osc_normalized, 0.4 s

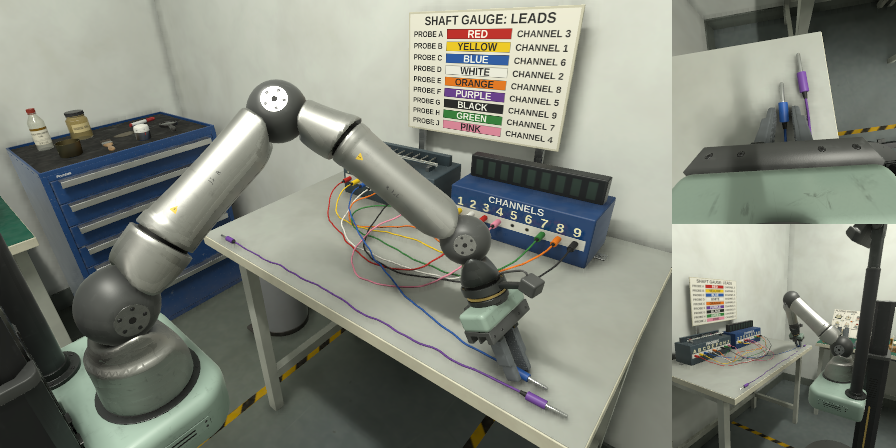R 453 -436 16, -3 -50 -87, -100 6 0, 22. Base. Camera -68 -597 557, 60 64 -47, 70 -71 -7

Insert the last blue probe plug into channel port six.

[0.001, 0.001, 0.004, 0.000, 0.000, 0.000, 1.00, 0.000, 0.000, 0.000]
